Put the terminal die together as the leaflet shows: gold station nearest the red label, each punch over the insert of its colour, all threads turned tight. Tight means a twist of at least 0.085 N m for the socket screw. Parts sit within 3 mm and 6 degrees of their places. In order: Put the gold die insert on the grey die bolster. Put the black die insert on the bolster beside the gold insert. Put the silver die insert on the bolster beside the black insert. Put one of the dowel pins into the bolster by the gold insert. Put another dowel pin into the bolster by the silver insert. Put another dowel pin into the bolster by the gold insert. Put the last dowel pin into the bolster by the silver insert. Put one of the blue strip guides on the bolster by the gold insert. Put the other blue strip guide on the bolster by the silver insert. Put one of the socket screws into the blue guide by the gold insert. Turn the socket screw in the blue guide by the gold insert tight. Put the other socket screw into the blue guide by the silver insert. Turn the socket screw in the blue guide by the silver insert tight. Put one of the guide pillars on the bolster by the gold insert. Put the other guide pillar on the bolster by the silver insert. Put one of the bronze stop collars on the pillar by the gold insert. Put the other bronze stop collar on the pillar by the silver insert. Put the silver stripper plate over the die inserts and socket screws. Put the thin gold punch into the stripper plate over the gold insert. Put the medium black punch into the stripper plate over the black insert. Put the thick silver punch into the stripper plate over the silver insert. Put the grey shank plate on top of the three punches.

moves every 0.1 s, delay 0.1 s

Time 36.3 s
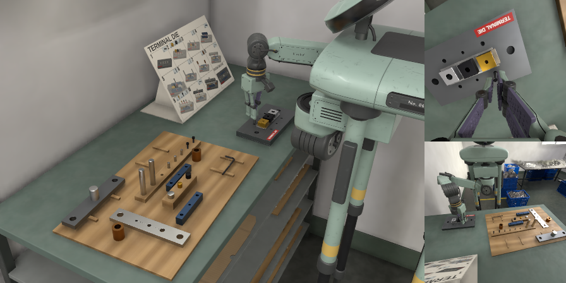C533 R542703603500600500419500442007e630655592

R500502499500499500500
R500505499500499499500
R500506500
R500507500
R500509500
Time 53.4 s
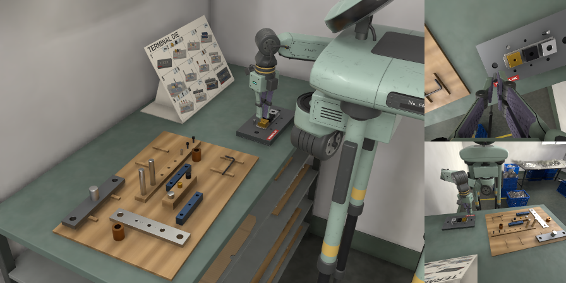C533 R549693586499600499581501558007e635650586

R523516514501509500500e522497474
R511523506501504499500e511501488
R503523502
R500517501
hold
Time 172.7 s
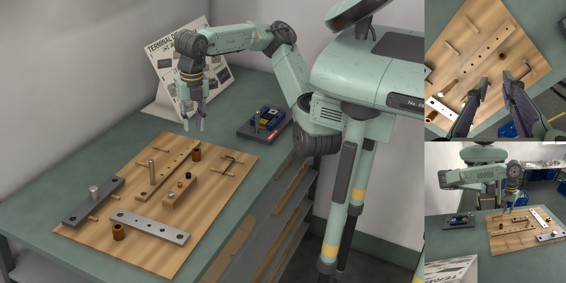C533 R488678539501600500594499533028e553636598

R460499465
R460500465500501501500e457496471
R461505467e455511474
R466512472e461517479
R478520482
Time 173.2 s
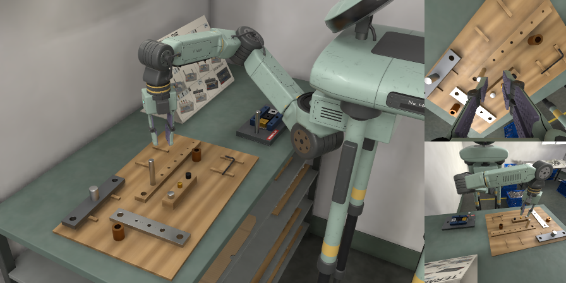C533 R467678520501600500595499531028e527636585

R490522492
R497515499
hold
R500501501
hold
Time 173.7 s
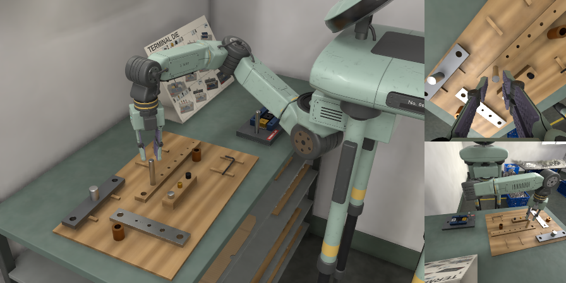C533 R461686515500600500595500531028e520641581

R500502501
R500508501
R501516501499500500500
R500520500
R500519500
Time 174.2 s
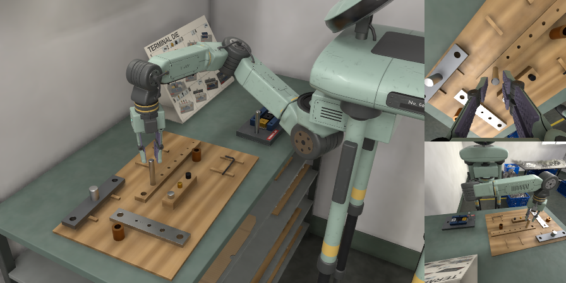C533 R461689515500600500595500531028e520643582

R500512499
hold
hold
hold
hold
R500500500500500500479
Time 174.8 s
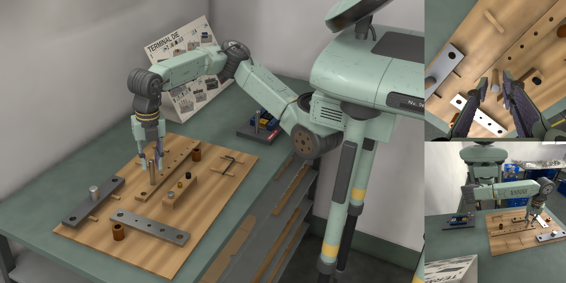C533 R461695515500600499595500531028e520645583

hold
hold
hold
hold
hold
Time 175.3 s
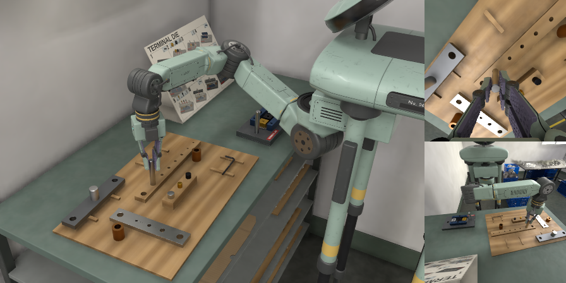C533 R461695515500600499595500531014e520645583

R500497500
R500485500
R502472502
R511468512
R522473524e524493517
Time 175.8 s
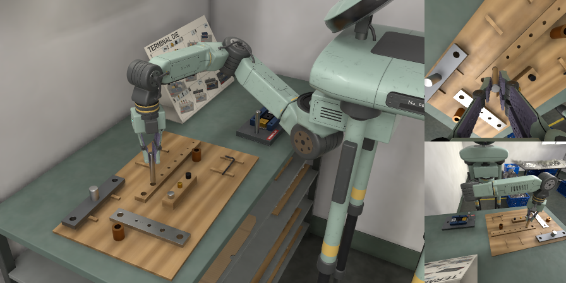C533 R462687516500600499595500532014e521642583

R532484534e534501527
R537494540
R539499542
R539500541500499499500
R539499542e547513525
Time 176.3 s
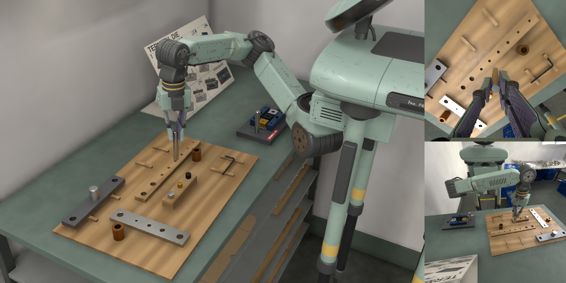C533 R480681535499600499595501532014e540642596

R539499542e549512521
R540499542e559501516
R539499541e562498511
R539499541501499499500e564494504
R539500542e564499501
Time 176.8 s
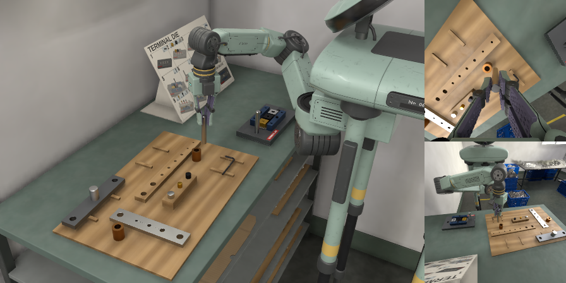C533 R501681556499600499595501532014e569645606

R539499542e563498495
R539499541e560502492
R539499542e560498486
R539499542500499500500e556502484
R539499542e553500480
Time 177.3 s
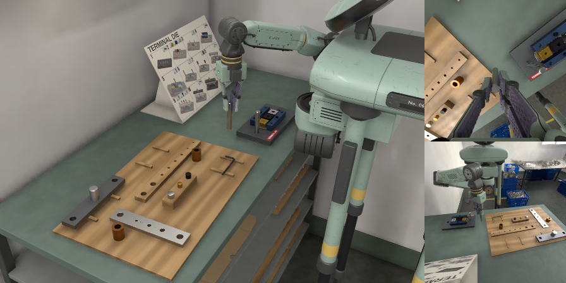C533 R521681578500600499594500533014e602645603

R539499541e546501479
R539498541e542497476
R539498541e537498476
R539499541501499499500e532494475
R539499542e527499479
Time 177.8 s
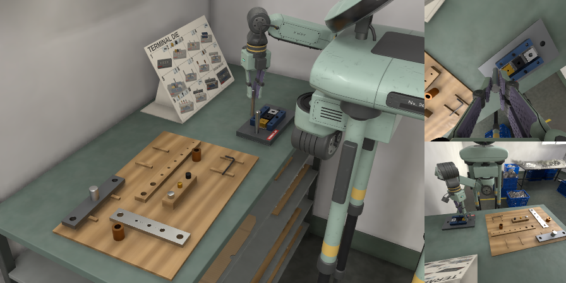C533 R542680600499600499594501534014e626646591

R538499541e522497480
R538499541e519495480
R538499540e515500486
R535502537500499500500e511508493
R523512526e508510497
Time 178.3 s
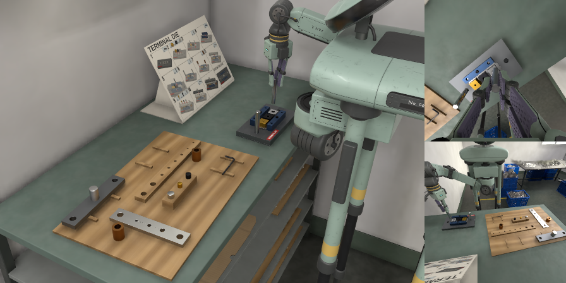C533 R563680621500600499594500535014e638645581

R511520513e506503495
R503523505e504495493
R500519501
R499512500
hold
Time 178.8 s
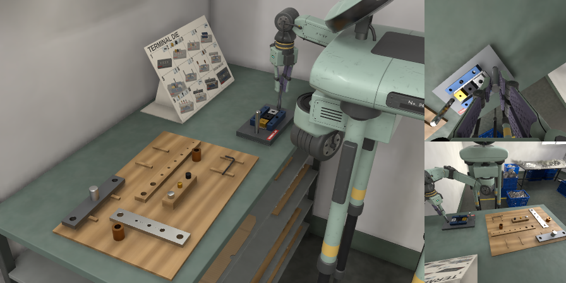C533 R568690626500600499593500536014e641646578

hold
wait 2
R500502500
R500504500500500499500
R500506500
R500506500
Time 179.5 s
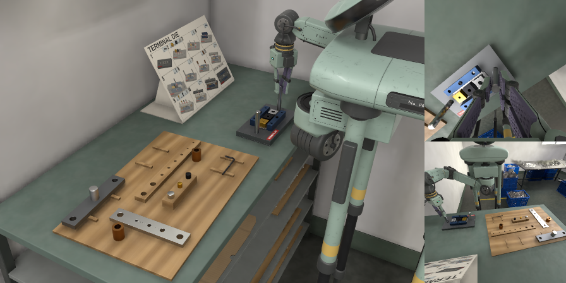C533 R568691626500600499593500536014e642647578

R500508500
R500510500
R500507500
hold
hold
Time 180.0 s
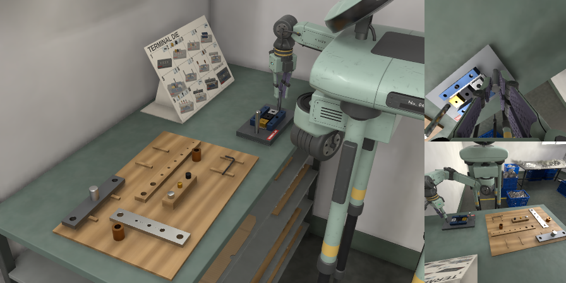C533 R568695627501600499593499536014e642649579

hold
hold
R500500500500500500527
hold
hold
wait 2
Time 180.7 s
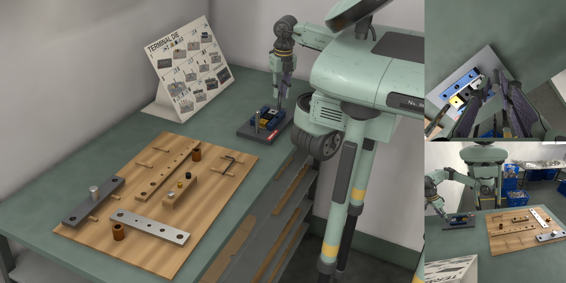C533 R568695627501600499593500536025e642649579

hold
hold
hold
R500492500
R500478500
